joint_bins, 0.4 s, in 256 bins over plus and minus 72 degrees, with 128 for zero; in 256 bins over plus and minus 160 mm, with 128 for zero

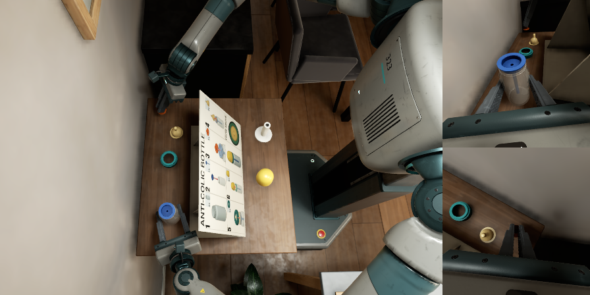R joints 62 42 -87 95 -129 57 40, 686 -207 74, 39 16 -91, 38 -93 0, 10. L joints 40 47 -69 81 -52 34 -85, 636 175 56, 30 -82 -50, -94 -34 0, 61. Torso joints 843. Base. Camera 501 320 1068, -4 -35 -94, -100 1 4

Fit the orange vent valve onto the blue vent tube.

136 118 125 126 142 129 105 14 128 128 128 128 128 128 128 109 128 128 128 128
